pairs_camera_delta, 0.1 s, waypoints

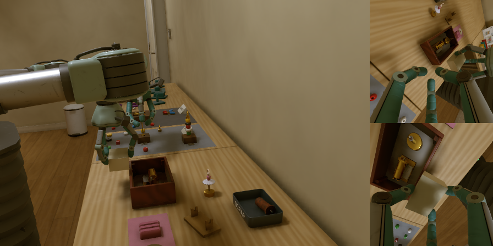R -201 90 947, 6 96 28, -98 10 -15, 65, tips 0 -45 147, 33 20 146, -32 20 146. L -142 -7 1116, 17 89 -43, 10 -45 -89, 20, tips 0 18 147, 16 -9 146, -16 -9 147. Camera 453, -6 -96 -28

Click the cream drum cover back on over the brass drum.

R: position x=+61 y=-8 z=+11 rotation rx=+0.1 ry=+0.0 rz=-0.1 grip=-14 thumb thumb_x=+0 thumb_y=+12 thumb_z=-2 index index_x=-5 index_y=-8 index_z=-1 middle middle_x=+5 middle_y=-9 middle_z=-1 | L: position x=+0 y=+0 z=+0 rotation rx=+0.3 ry=-0.3 rz=+0.2 grip=+1 thumb thumb_x=+0 thumb_y=+0 thumb_z=+0 index index_x=+0 index_y=-1 index_z=+0 middle middle_x=+0 middle_y=+0 middle_z=+0
